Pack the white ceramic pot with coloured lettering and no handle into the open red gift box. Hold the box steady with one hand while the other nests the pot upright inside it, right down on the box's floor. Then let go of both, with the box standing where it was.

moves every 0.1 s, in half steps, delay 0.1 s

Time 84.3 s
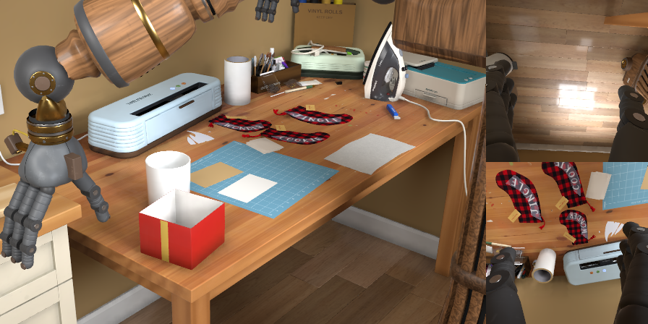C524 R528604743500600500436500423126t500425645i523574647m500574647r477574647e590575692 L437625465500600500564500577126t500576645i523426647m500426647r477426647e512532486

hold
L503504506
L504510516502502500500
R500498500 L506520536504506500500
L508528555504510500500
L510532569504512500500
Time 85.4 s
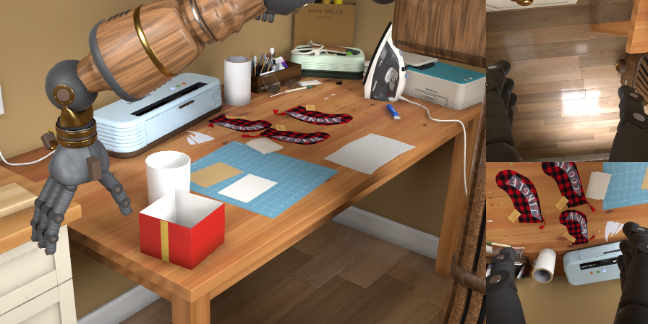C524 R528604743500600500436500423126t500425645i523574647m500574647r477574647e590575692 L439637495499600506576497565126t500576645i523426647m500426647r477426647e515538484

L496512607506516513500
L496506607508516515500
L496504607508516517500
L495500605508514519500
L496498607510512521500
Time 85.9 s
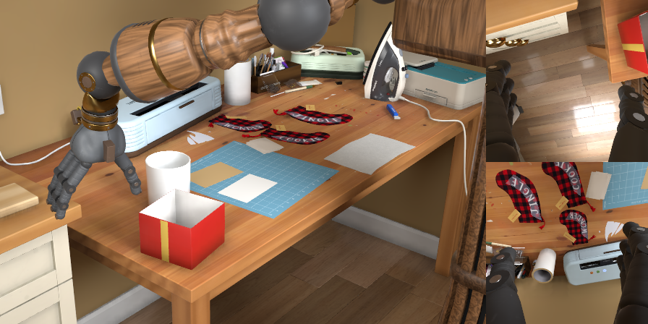C524 R528604743500600500436500423126t500425645i523574647m500574647r477574647e590574692 L437640525486598513585505553126t500576645i523426647m500426647r477426647e518550485

L497496605512510521500
L500494607512508521500
L504496606514504521500
L510502606518502520500
L517508603520500518500
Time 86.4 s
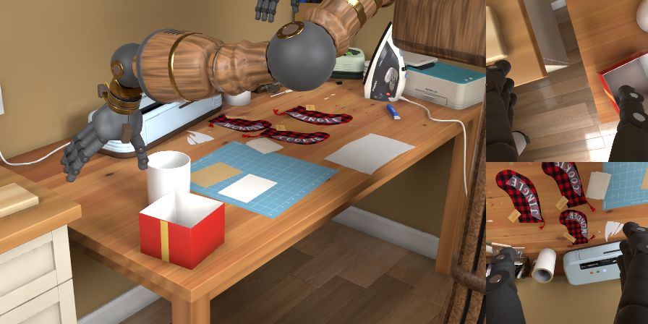C524 R528604743500600500436500423126t500425645i523574647m500574647r477574647e590574692 L436639555468591526586516548126t500576645i523426647m500426647r477426647e522566489

L525514600522496516500
L533520597524494514500
L539526596523492510500
L543526596525488507500
L545522596527486507500
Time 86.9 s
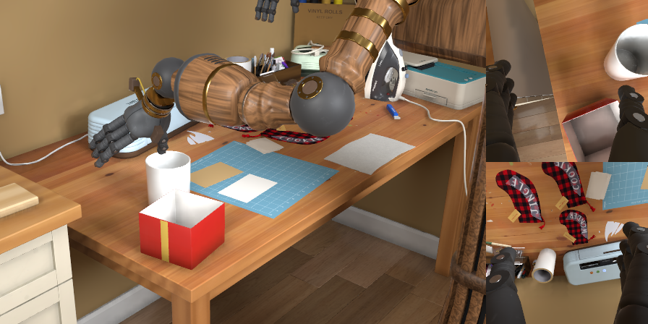C524 R528604743500600500436500423126t500425645i523574647m500574647r477574647e590574692 L443643580457581540582517555126t500576645i523426647m500426647r477426647e532588500

L547518595527486505500
L546514593525486503500
L541508584523486504500
L536504569520488502500
L525500548516492500500
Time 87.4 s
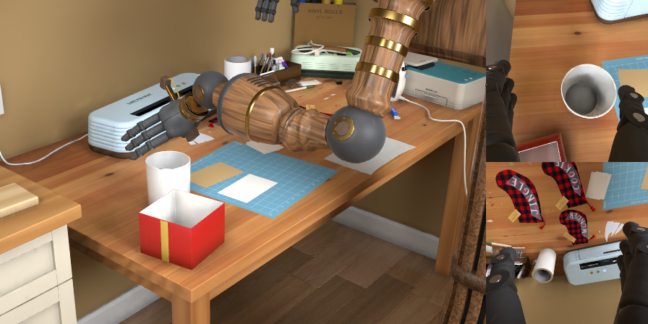C524 R528604743500600500436500423126t500425645i523574647m500574647r477574647e590574692 L456648609446566552572504569126t500576645i523426647m500426647r477426647e549607519

L515498529510494501500
L507500511
hold
hold
hold
R502506500e500508500 L502504500e500506500
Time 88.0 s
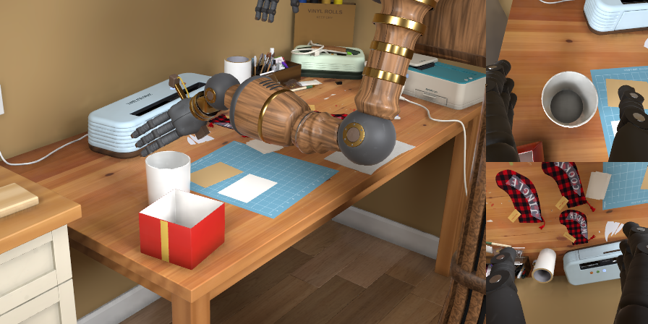C524 R528604743500600500436500423126t500425645i523574647m500574647r477574647e590574692 L459648614444563554569500572126t500576645i523426647m500426647r477426647e555611525

R502520500e500522500 L502518500e500520500
R500534500e500534500 L500534500e500534500
R500540500e500540500 L500542500e500540500
R500536500e500540500 L500536500e498540500
R500524500e498528500 L500524500e498528498
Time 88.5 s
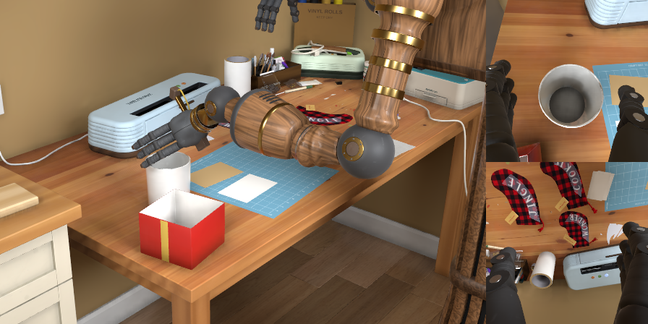C524 R528612743500600500436500423126t500425645i523574647m500574647r477574647e590581691 L459656614444563554570500572126t500576645i523426647m500426647r477426647e555618525

hold
hold
R502498498
hold
hold
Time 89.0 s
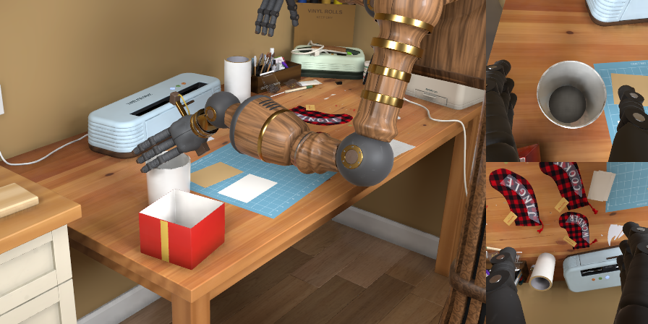C524 R528614743500600500436500423126t500425645i523574647m500574647r477574647e590585692 L459657614444563554570500572126t500576645i523426647m500426647r477426647e555621525

L502506500
L506516501
L508528503
L508540503
L506552503
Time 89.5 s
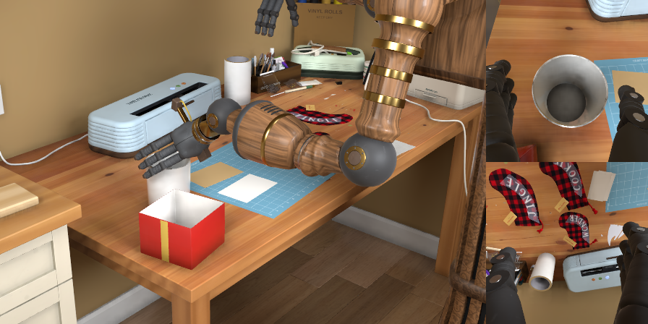C524 R528614743500600500436500423126t500425645i523574647m500574647r477574647e590585692 L460662615444563554570500572126t500576645i523426647m500426647r477426647e557622526

L502560504500500498500
L500558504
L498552502
L498542502
L500532502
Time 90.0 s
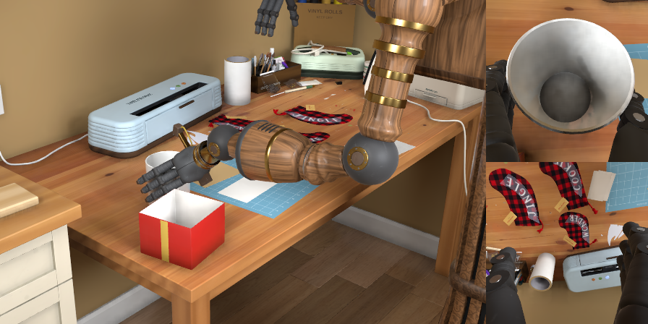C524 R528614743500600500436500423126t500425645i523574647m500574647r477574647e590585692 L460678616445563554570500572126t500576645i523426647m500426647r477426647e559624532

L500520502
L500510500
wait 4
Lt500496500i500504500m500504500r500504500
Lt500495500i500505500m500505500r500505500
Lt500495500i500505500m500505500r500505500
Lt500496500i500504500m500504500r500504500
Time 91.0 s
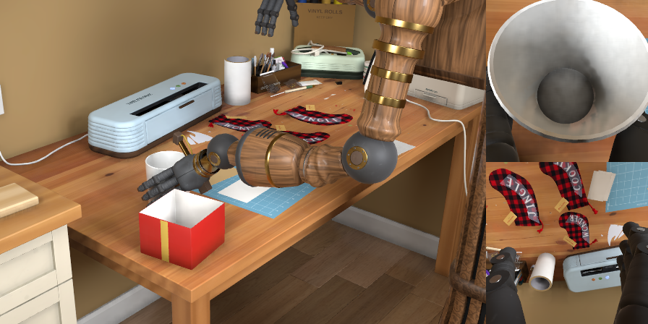C524 R528614743500600500436500423126t500425645i523574647m500574647r477574647e590585692 L460682616445563554570500572126t500574645i523428647m500428647r477428647e559624534

Lt500496500i500505500m500505500r500505500
hold
Lt500497500i500504500m500504500r500504500
Lt500497500i500504500m500504500r500504500
Li500504500m500504500r500504500
Lt500497500i500504500m500504500r500504500
Lt500497500i500504500m500504500r500504500
Lt500496500i500504500m500504500r500504500
Li500504500m500504500r500504500
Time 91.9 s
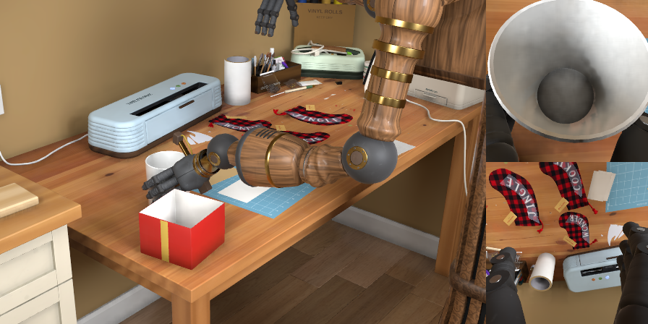C524 R528614743500600500436500423126t500425645i523574647m500574647r477574647e590585692 L460682616445563554570500572106t500564645i523440647m500440647r477440647e559624534

Lt500496500i500504500m500504500r500504500
Li500504500m500499500r500504500
Lt500496499i500504500m500499500r500504500
Lt500501499i500499500r500504500
Li500499500r500504500
Lt500498500i500501500r500500499
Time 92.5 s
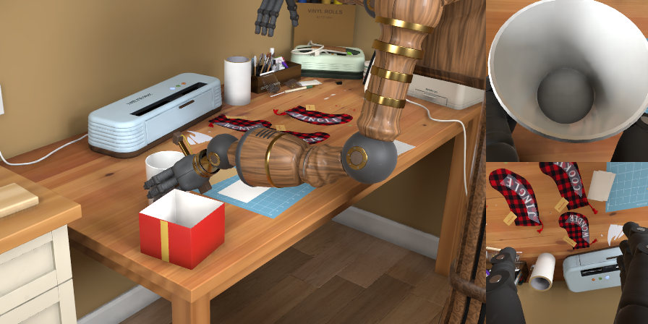C524 R528614743500600500436500423126t500425645i523574647m500574647r477574647e590585692 L460682616445563554570500572100t500561645i523444647m500442647r477447647e559624534

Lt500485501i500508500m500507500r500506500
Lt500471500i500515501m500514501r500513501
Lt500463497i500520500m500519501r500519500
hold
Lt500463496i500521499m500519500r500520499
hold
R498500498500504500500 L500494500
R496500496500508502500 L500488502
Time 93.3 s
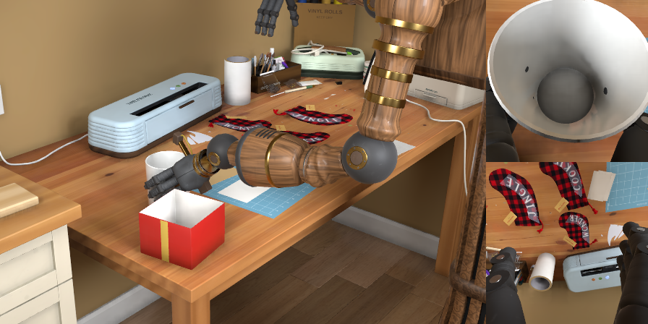C524 R528614743500600500436500423126t500425645i523574647m500574647r477574647e590585692 L460682616445563554570500572094t500557645i523446647m500445647r477449646e559624534

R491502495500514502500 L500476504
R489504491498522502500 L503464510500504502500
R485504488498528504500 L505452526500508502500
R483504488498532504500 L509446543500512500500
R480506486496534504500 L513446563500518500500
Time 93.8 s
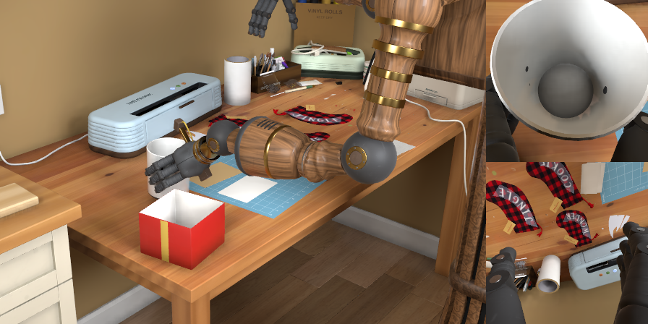C524 R524615740497600499422498437126t500425645i523574647m500574647r477574647e589585690 L461673620447563556572500569092t500556645i523446646m500446647r477451646e559624534

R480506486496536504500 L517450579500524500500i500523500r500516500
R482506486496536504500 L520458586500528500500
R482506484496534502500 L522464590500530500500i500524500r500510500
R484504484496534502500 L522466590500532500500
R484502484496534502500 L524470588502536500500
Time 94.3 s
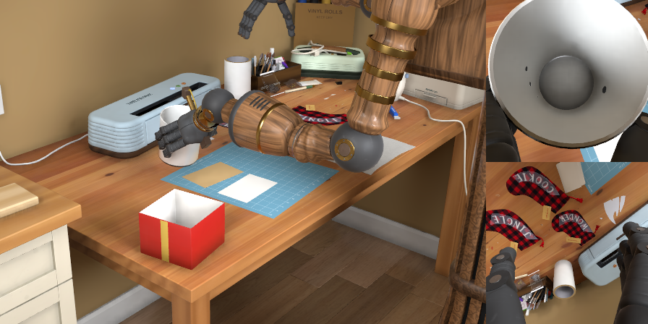C524 R519617736494600497406493467126t500425645i523574647m500574647r477574647e587584688 L466662643462564567587501549090t500555645i523445646m500447647r477455647e555625548

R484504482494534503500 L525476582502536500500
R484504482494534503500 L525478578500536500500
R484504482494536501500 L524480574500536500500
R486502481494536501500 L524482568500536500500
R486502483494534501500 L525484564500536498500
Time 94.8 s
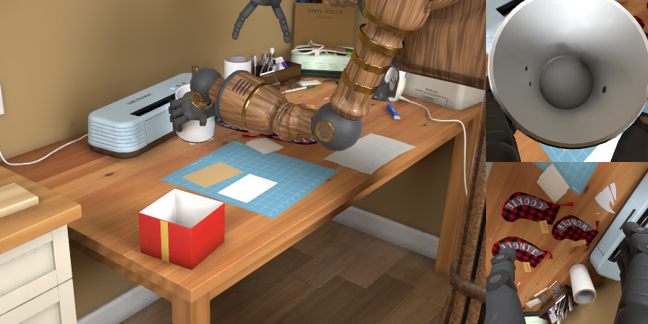C524 R514618731491599495400491501126t500425645i523574647m500574647r477574647e586584686 L473657666487564576599501516090t500555645i523445646m500447647r477455647e548622566

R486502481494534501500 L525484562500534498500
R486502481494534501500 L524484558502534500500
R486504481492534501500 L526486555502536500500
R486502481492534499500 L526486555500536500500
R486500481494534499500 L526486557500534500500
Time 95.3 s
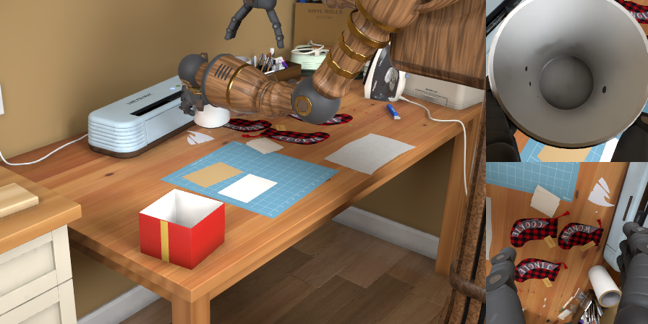C524 R509619726489599491407492535126t500425645i523574647m500574647r477574647e584584684 L481653683514564576598500482090t500555645i523445646m500447647r477455647e539614582

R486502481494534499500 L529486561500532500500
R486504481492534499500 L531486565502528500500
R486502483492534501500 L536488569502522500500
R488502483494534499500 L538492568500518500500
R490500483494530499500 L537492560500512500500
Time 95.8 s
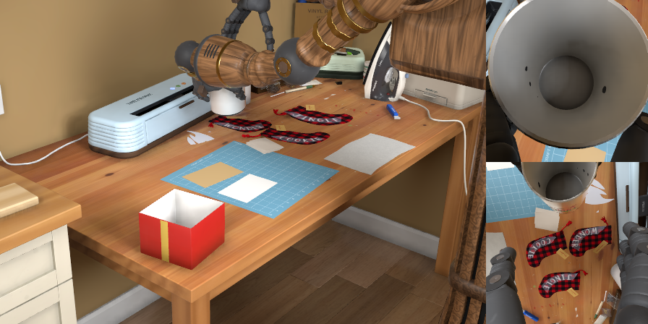C524 R505620722487598489423497564126t500425645i523574647m500574647r477574647e582583682 L490651702534563570590500456090t500555645i523445646m500447647r477455647e530599600

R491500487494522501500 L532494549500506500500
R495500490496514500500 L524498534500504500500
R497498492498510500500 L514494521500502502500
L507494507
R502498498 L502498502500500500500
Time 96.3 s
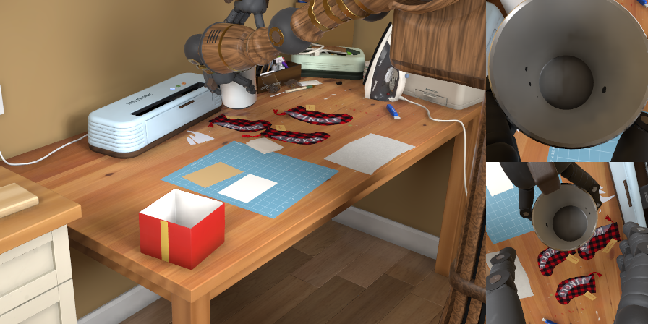C524 R503621719485598487435500576126t500425645i523574647m500574647r477574647e581583680 L496650712538563567587500451090t500555645i523445646m500447647r477455647e527586610

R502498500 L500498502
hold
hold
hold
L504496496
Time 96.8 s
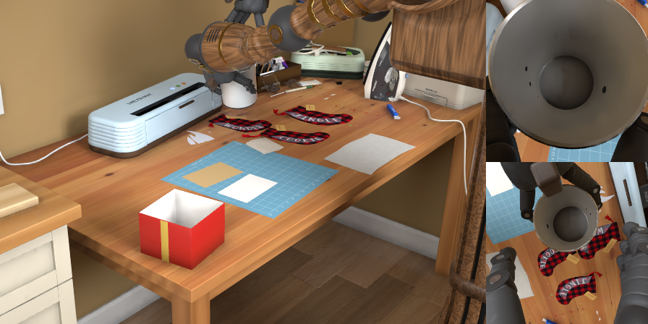C524 R503621719485598487435500576126t500425645i523574647m500574647r477574647e582583680 L496650713538564567587500451090t500555645i523445646m500447647r477455647e527585611

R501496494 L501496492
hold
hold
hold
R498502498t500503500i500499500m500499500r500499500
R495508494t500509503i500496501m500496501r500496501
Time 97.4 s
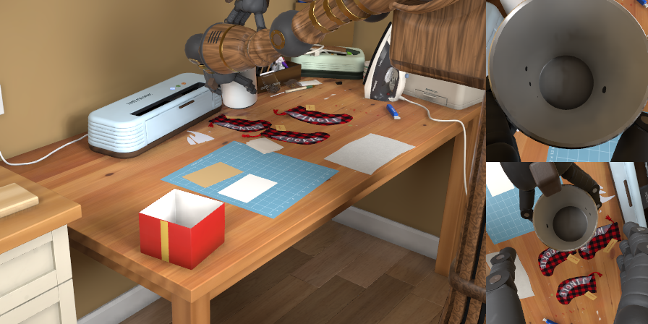C524 R503620719485598487435500576126t500425645i523574647m500574647r477574647e582584680 L496650712538564567587500451090t500555645i523445646m500447647r477455647e528587610

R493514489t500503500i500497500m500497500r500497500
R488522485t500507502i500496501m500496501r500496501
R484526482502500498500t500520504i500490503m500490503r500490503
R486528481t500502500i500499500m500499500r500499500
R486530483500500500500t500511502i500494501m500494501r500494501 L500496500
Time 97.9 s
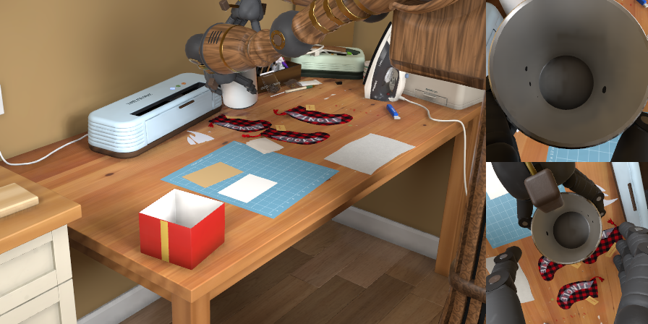C524 R500626716486598488435500576116t500434647i523568648m500568648r477568648e580583678 L497650712538564567587500451090t500555645i523445646m500447647r477455647e528588610

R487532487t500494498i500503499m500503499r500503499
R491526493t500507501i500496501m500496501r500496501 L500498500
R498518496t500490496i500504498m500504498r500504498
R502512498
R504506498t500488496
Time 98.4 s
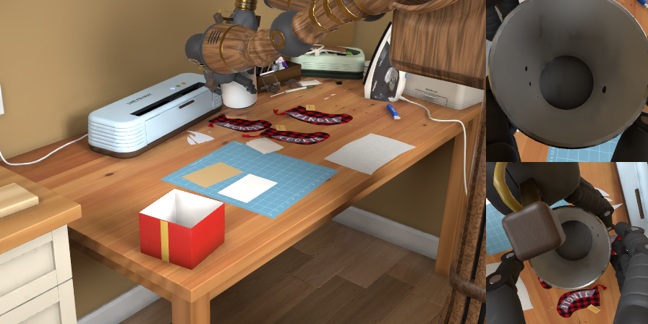C524 R497633713486598487435501576108t500439648i523565649m500565649r477565649e579583677 L496650712538564567587500451090t500555645i523445646m500447647r477455647e528587610

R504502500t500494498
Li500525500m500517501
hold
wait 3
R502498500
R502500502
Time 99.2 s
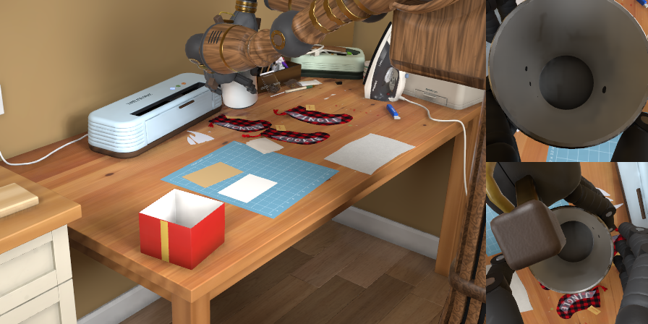C524 R498634713486598488435500576122t500429645i523569647m500569647r477569647e580583677 L496650712538564567587500451090t500555645i523445646m500447647r477455647e528588610

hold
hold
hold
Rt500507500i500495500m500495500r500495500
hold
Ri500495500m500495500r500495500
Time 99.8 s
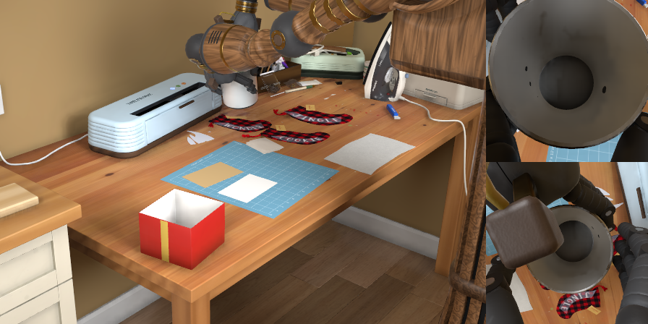C524 R498635713486598488435500576116t500432645i523566647m500566647r477566647e580583677 L497650712538564567587500451090t500555645i523445646m500447647r477455647e528588610

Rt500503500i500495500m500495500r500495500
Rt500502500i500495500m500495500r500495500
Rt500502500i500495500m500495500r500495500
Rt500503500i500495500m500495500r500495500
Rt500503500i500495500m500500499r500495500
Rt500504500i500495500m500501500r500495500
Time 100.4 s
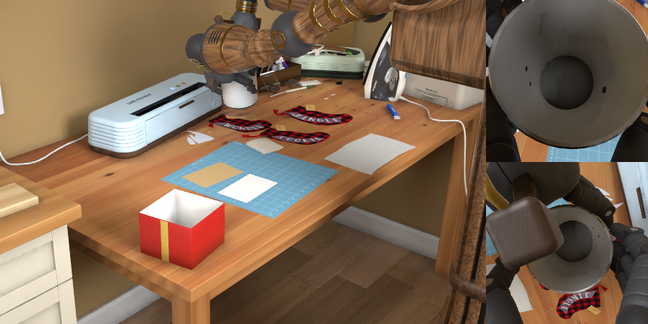C524 R498635713486598488435500576104t500437645i523558647m500559647r477558647e580583677 L497650712538564567587500451090t500555645i523445646m500447647r477455647e528588610

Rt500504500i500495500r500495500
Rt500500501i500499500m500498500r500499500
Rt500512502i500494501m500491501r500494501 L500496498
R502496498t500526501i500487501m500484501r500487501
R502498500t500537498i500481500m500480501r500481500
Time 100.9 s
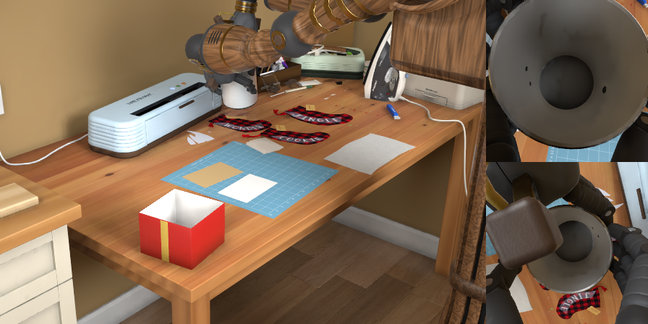C524 R498635713486598488435500576101t500439645i523555647m500559646r477555647e580583677 L496650711538564567587500451090t500555645i523445646m500447647r477455647e528587610

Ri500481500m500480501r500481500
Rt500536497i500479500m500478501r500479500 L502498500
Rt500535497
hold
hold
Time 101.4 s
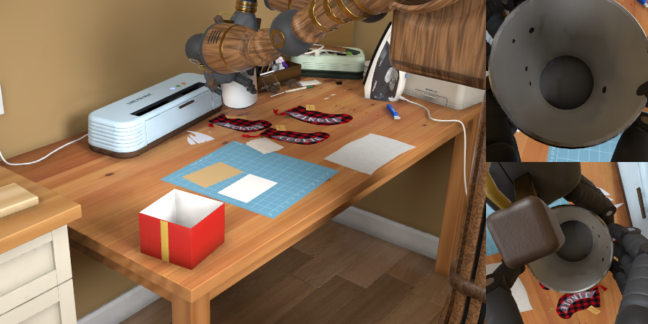C524 R498635713486598488435501576098t500442646i523554647m500558646r477554647e580583677 L496650712538564567587500451090t500555645i523445646m500447647r477455647e528587610

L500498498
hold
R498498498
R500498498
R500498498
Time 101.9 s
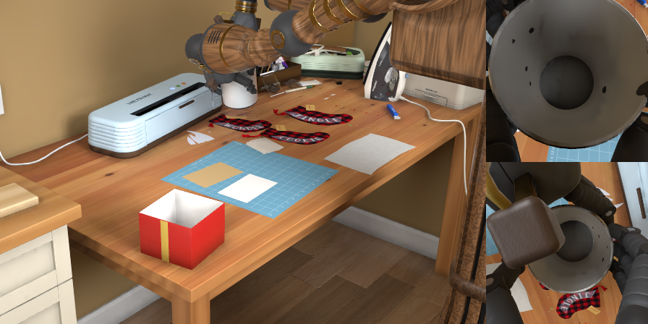C524 R498635713486598488435500576098t500442645i523554647m500558646r477554647e579583677 L496650712538564567587500451090t500555645i523445646m500447647r477455647e528587610

hold
hold
Lt500482501i500513501m500509501r500505500
Lt500501500i500500501m500501500r500501500
Lt500502500i500499500m500499500r500499500
Lt500502500i500498500m500497500r500497500
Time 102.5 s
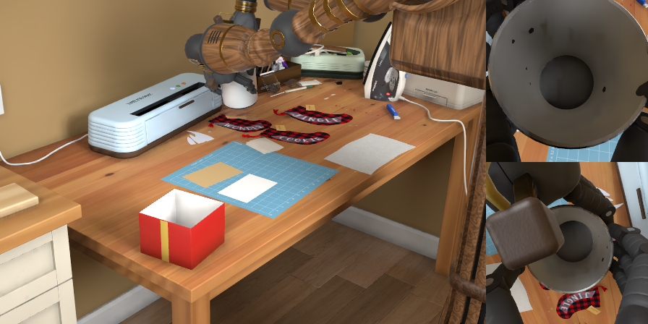C524 R497635713486598488435500576098t500442645i523554647m500558646r477554647e579583677 L496650712538564567587500451092t500556645i523444647m500446647r477454647e528587610

Lt500503500i500497500m500496500r500496500
Lt500508500i500492500m500492500r500487500
Lt500514499i500486500m500486500r500481499
Lt500517500i500490501m500489501r500475499
R502496500 L500500500t500512500m500491500r500484500
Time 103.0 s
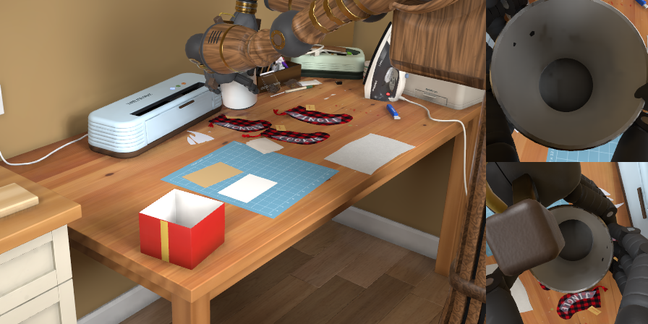C524 R498635713486598487435501576098t500442645i523554647m500558646r477554647e580583677 L497650712538563567587500451104t500561645i523438647m500440647r477446647e528587610

R498496500 L498502498t500506500i500494499m500496499
L498500498m500497499
Li500495499r500501500
R502496498
hold
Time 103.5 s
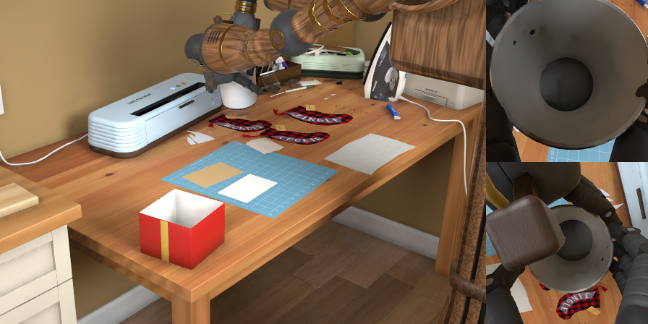C524 R497635713486598487435501576098t500442645i523554647m500558646r477554647e579583677 L496650712538563567587500451126t500575645i523424646m500427647r477426647e527587610

hold
Li500502501
hold
Li500503501
L502498498t500495500i500503501m500504500r500504500
L497498490t500487500m500512500r500512500
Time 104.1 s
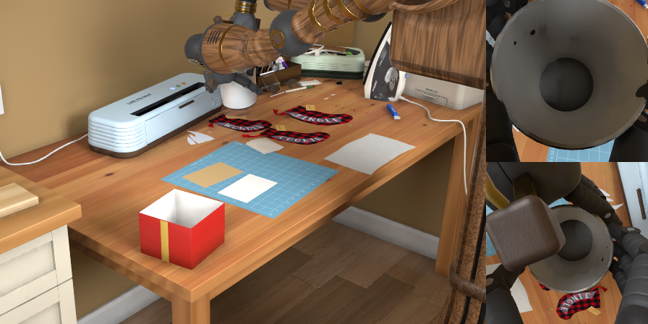C524 R497635713486598487435501576098t500442645i523554647m500558646r477554647e579583677 L496650712538563567587500451126t500575645i523423646m500427647r477427647e527587610

L490500481i500501500m500512500
L478500464t500490500m500511500r500511500
L468498445t500493500m500511500r500511500
L462500430t500495500m500511500r500511500
L457502418498500498500t500495500m500511500r500511500
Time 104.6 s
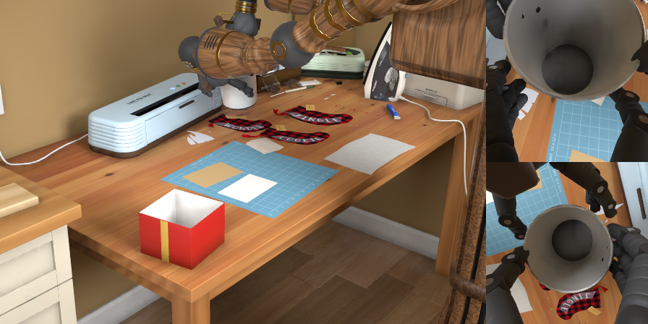C524 R497635713486598487435501576098t500442645i523554647m500558646r477554647e580583677 L492650704538564567587500451101t500561645i523426647m500442647r477442647e528594604

L456506412496500498500t500495500m500511500r500511500
L456510410492498497500t500494500m500511500r500511500
L457514406487496495500t500494500m500511500r500511500
L459516404487496495500t500493500m500512500r500511500
L463518403485496494500t500493500m500512500r500512500
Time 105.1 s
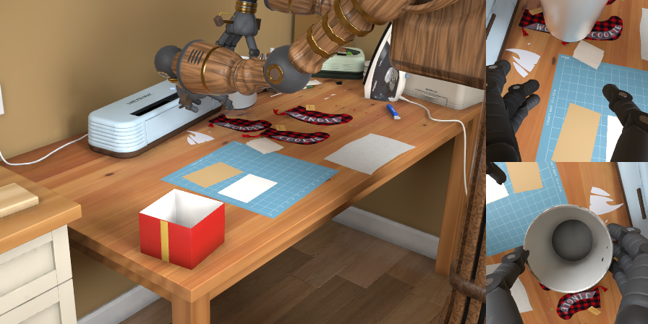C524 R497635713486598487435501576098t500442645i523554647m500558646r477554647e580583677 L479653680538567564588495453078t500554645i523426647m500459647r477459647e524602589

R502494498 L463518401483496494500t500493500m500512500r500512500
R500490496500498500500 L463518401481494494500t500493500m500506500r500506500
R499486494498496502500 L465516401479492494500t500493500m500505500r500505500
R497478490496494502500 L467514401479492492500t500493500
R497472488494494501500 L467512401479492492500t500492500
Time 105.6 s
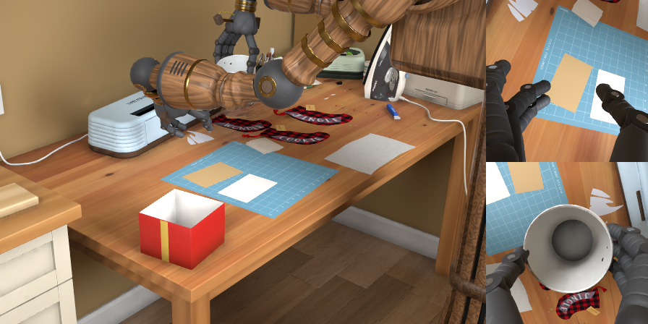C524 R497634712486598487434501575098t500442645i523554647m500558646r477554647e579583677 L470658655538574556590484459057t500547645i523426647m500472647r477471647e519605575

R494468487494492503500 L469510399477490494500t500491500
R496468486494492503500 L469510399477488494500t500489500
R496468486492492503500 L471508399477488494500t500488500
R494468487492492503500 L473506398477488494500t500493499i500506502m500504499r500504499
R496470486494492503500 L475506396475486495500i500503500m500500499r500501499
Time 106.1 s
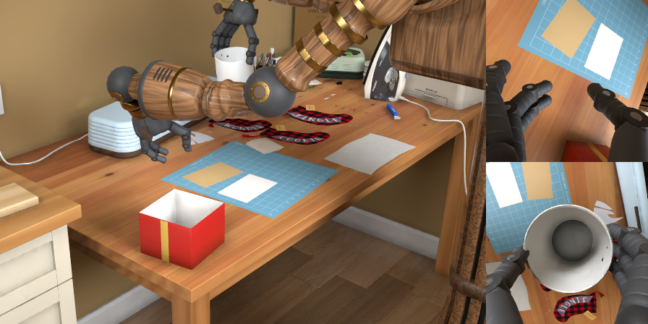C524 R496626709485597479429504570098t500442645i523554647m500558646r477554647e578580677 L460662624538582542592470475042t500533646i523426647m500474647r477473647e514604561

R494470487494492503500 L475504396475486495500t500497500i500511500
R494470487492492503500 L475500396475484495500t500498500i500510499m500498500r500499500
R494468487492492503500 L476500396475484495500i500510499
R496470486494492503500 L479498398475484497500i500510500
R496468486494492503500 L481496397475482497500i500511500
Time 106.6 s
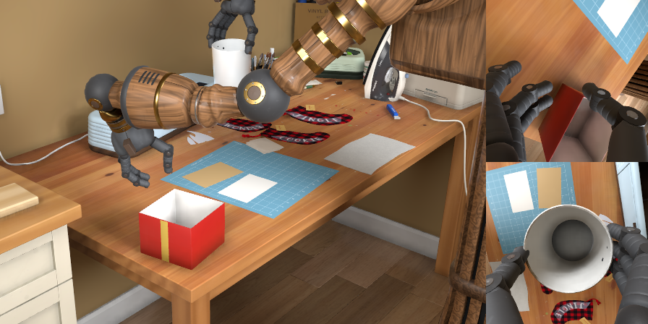C524 R494618705484595472423506564098t500442645i523554647m500558646r477554647e577576679 L453663594538588527592461497037t500528645i523439647m500474646r477475646e511601548

R496468486492492503500 L483494397475482497500i500511500
R496470486492492503500 L485492401475484497500i500511500
R497474488494494503500 L489490419480486498500i500511500
R497476490496494502500 L491490439486488500500i500511500
R497482492496496502500 L496494462492494499500i500512500
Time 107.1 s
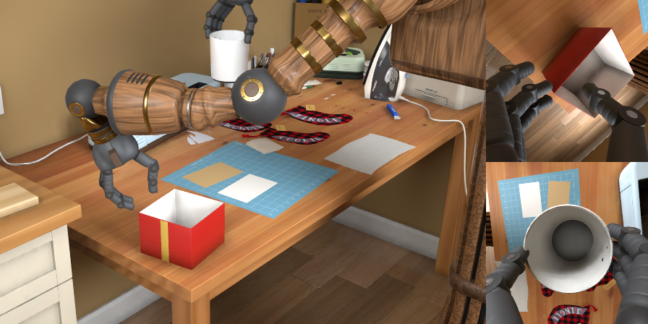C524 R492611701484592465419508558098t500442645i523554647m500558646r477554647e575573679 L448662567537592514590461520037t500528645i523455647m500474646r477474646e509597536

R499488494 L500496480494498499500i500512500
Li500512500
Lt500491497i500502499m500504499r500504499
Lt500482494i500505498m500509498r500509498
R502496500500498500500 Lt500501500i500504500m500500501r500499500
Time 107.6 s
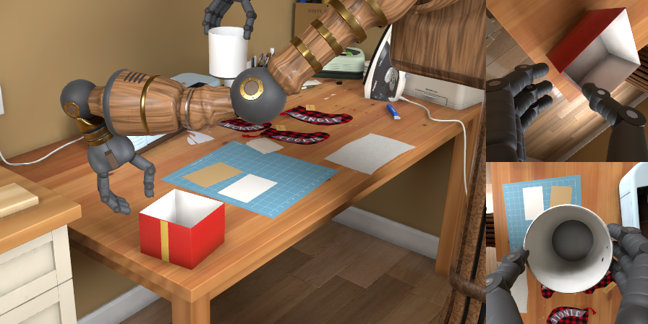C524 R492609700484592463418508556098t500442645i523554647m500558646r477554647e575572680 L448661562538592510589461525035t500527645i523470647m500474646r477475646e508596534

Lm500497501
R500496500500500500500
R502496498
L500500498
L498504502
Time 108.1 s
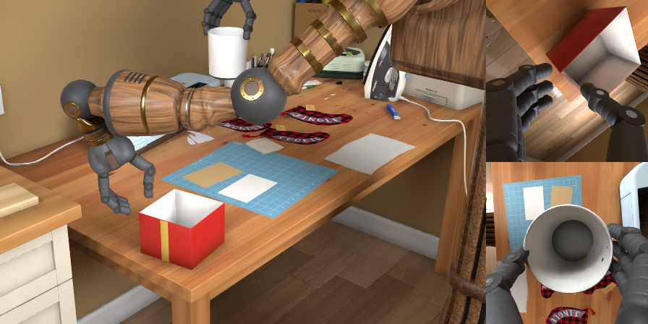C524 R492609700484592463417508555098t500442645i523554647m500558646r477554647e574571680 L448661561538592510589461525034t500526644i523474647m500475647r477475646e508596534

L499510506
L499520506
R502496500 L498526504502498500500
L498532502
L500536502
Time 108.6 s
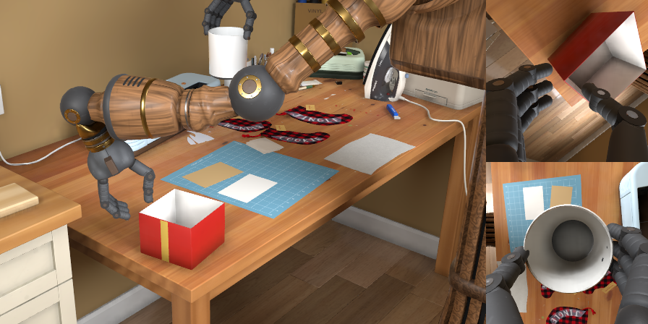C524 R492609700484592463417508556098t500442645i523554647m500558646r477554647e575571680 L447664563538592511589461525036t500528645i523474647m500474647r477474646e507596537

R500496498 L500536500
L502534498
L500528498
L500524500
L502514500
